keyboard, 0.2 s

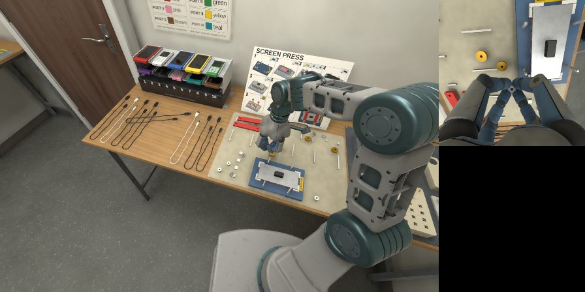R 194 608 455, 0 100 1, -92 0 -38, 10, tips 0 -14 157, 14 0 157, 0 15 157, -15 0 157. Base. Camera 692, 0 80 60, 100 0 0

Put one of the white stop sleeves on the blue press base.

> d5 r3 s22 e1 x10
